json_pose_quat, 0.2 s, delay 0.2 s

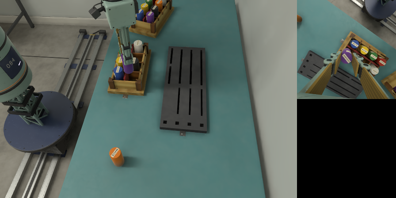R 764 -86 186, 0 0 -100, -44 90 0, 37. Camera 968 -684 775, -13 56 -82, 99 14 -5
{"arm": {"position": [0.764, -0.086, 0.186], "rotation": [0.002, 0.227, -0.974, 0.001], "gripper": 0.037}}

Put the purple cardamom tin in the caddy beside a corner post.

{"arm": {"position": [0.770, -0.073, 0.170], "rotation": [-0.001, 0.367, -0.930, 0.000], "gripper": 0.032}}
